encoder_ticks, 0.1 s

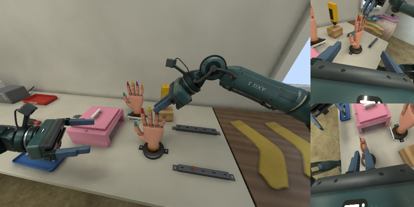R joints 89 40 -72 105 -75 63 -15, 461 -13 245, 12 70 -71, 98 -18 -1, 14. L joints 86 93 -98 124 -15 39 -90, 381 209 199, 31 -93 -22, -95 -31 0, 110. Torso joints 266. Base. Camera 119 -1 476, 85 -1 -53, -1 -100 0
3061,2498,1229,3245,1195,2768,1881,14,3026,3102,938,3456,1880,2496,1026,110,266,0,0,2048

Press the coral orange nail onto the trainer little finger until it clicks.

3071,2506,1239,3249,1208,2781,1883,14,3026,3102,938,3457,1880,2496,1026,110,266,0,0,2048
